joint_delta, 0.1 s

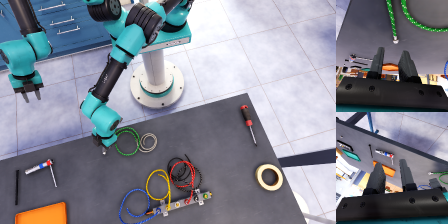R joints 26 4 129 -75 22 14, 465 -557 1058, 41 -32 -86, -28 85 -45, 30. L joints -42 74 55 -12 36 -7, 701 -345 918, 28 -41 -87, 82 57 0, 30. Camera 906 -84 1769, -32 6 -95, 25 97 -2

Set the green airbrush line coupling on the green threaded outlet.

L500500501500499500496
